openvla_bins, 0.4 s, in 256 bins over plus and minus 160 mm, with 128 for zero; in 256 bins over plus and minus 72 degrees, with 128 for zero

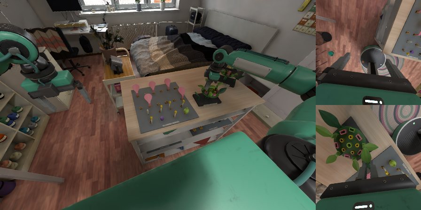R 316 -118 681, -3 64 77, -25 74 -62, 10. L -332 -6 403, -1 65 76, 93 -27 24, 110. Base. Camera 1449, 1 -65 -76

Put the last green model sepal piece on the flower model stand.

192 130 145 126 154 158 17 128 128 128 128 128 128 255 128 128 128
